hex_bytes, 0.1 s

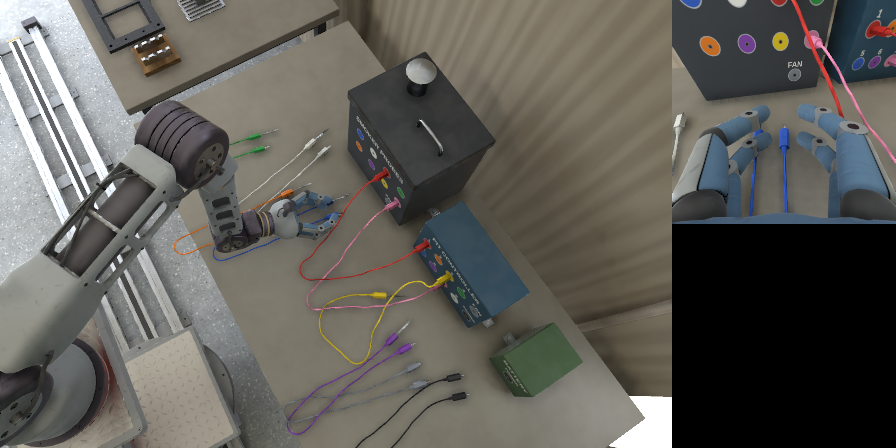R -21 1125 417, 88 35 31, 34 -1 -94, 30, tips 18 -23 147, 18 23 147, -18 23 146, -18 -23 147. Base. Camera 1175, 0 95 32, 100 0 0

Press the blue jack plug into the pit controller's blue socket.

7C48028077F7805812D9B8008008008007F380080080080080080F800800800800
